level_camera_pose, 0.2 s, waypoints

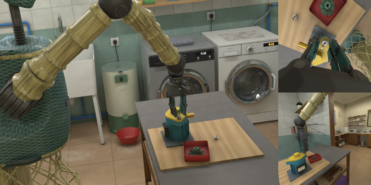R 112 750 1668, 0 100 0, -95 0 -31, 32. Camera 934, -3 36 93, 100 9 0
R528687667500600500405500469032

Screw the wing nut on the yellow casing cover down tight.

R528686667500600500428500430032
